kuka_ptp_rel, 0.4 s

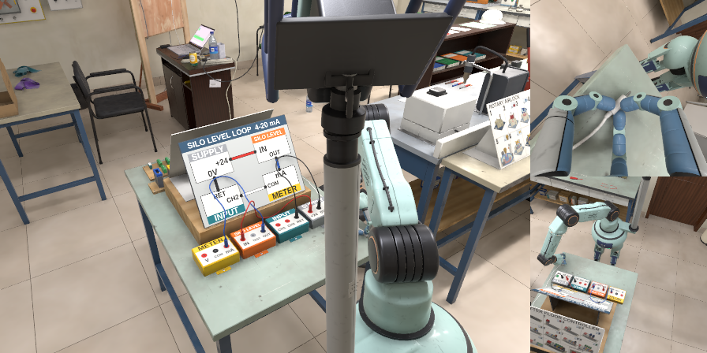R joints 31 56 85 -10 68 -135, 316 -275 7, -58 11 -81, -23 93 29, 10, tips 0 -14 133, 10 6 133, -11 8 133. Torso joints 290. Base. Camera -372 534 907, 73 -42 -54, -52 -86 -2

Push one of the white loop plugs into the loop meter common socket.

PTP_REL {A1 0.02, A2 -0.95, A3 0.62, A4 0.01, A5 0.29, A6 -0.06}
GRIP(0.0)
SET_thumb({thumb_x 0.0, thumb_y 2.0, thumb_z -0.8})
SET_index({index_x -2.4, index_y -0.7, index_z -1.0})
SET_middle({middle_x 4.0, middle_y -2.0, middle_z -2.7})
